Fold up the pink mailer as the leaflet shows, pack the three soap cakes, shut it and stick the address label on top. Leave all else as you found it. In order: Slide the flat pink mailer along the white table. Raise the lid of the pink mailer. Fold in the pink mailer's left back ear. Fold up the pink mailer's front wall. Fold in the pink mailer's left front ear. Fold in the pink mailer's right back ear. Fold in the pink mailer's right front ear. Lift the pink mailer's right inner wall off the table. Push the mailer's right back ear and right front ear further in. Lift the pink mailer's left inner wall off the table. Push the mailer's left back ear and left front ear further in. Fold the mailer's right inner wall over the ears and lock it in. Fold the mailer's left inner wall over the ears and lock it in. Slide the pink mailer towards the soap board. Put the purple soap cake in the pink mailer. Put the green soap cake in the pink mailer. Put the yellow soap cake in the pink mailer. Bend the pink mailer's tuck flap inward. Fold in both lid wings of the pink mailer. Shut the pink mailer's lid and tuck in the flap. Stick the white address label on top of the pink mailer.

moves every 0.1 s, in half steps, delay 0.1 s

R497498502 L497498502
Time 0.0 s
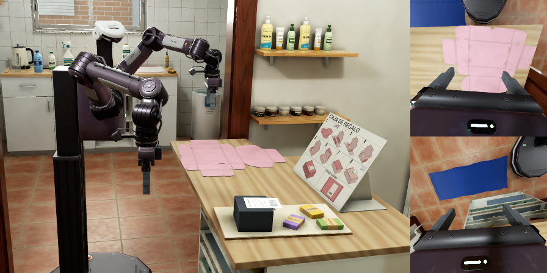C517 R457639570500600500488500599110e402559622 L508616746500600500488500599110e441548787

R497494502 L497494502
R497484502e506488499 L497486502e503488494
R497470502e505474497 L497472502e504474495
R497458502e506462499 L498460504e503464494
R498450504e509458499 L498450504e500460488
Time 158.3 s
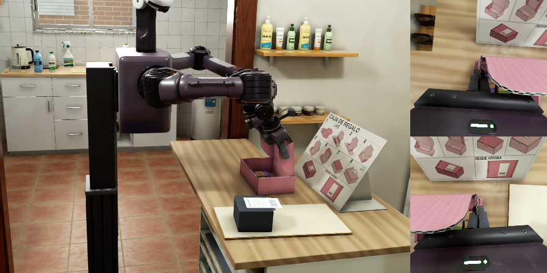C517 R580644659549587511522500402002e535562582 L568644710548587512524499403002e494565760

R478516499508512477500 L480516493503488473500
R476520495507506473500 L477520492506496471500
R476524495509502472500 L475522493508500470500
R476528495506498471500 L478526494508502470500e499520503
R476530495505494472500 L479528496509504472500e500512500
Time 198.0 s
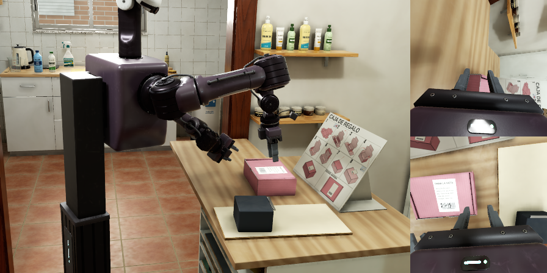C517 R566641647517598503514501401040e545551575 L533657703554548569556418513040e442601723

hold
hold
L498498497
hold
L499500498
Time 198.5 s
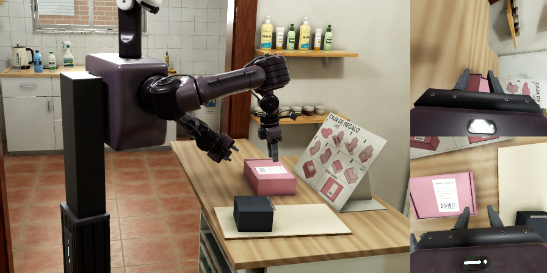C517 R566641647517598503513500401040e545551575 L533657702554548570556418513040e442601723

hold
hold
hold
hold
hold
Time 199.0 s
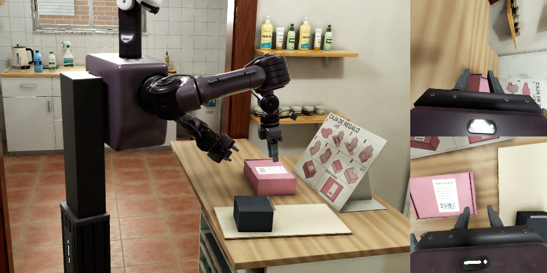C517 R566642647517598503514500401040e545551575 L533657702554548570556418513040e442601723

hold
hold
hold
hold
hold
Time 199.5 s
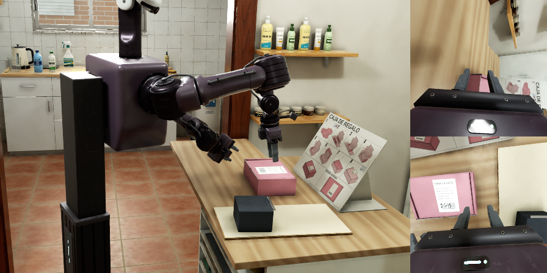C517 R566642647517598503514500401040e545551575 L533657702554548569556418513040e442601723

done
